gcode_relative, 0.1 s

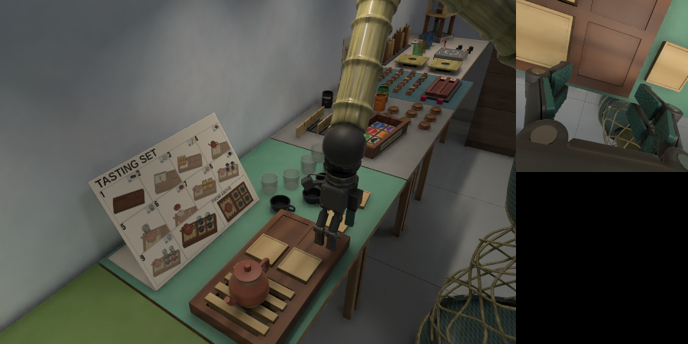R 620 127 839, 1 0 -100, -46 -89 -1, 85. Camera 679 811 1460, 14 -82 -56, -99 -14 -4

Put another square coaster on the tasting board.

G91 G1 X-14.4 Y-21.9 Z1.1 A-0.1 B0.0 C-0.3 S85.4
